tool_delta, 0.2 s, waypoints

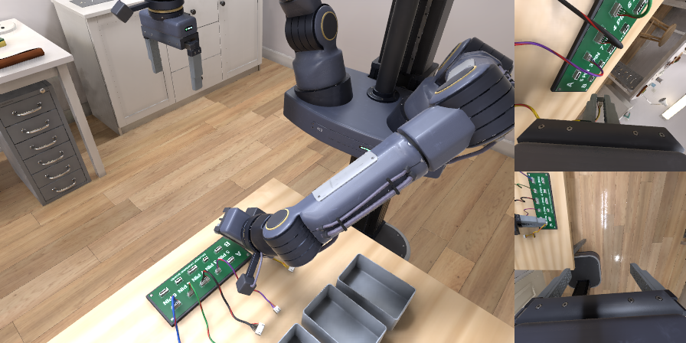R -166 341 688, 0 100 0, -78 0 62, 110. L -63 571 464, -53 64 56, -75 -66 4, 12. Camera 634, 0 66 75, 100 0 0

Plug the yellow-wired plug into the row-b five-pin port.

R500500500 L508500498500504454495
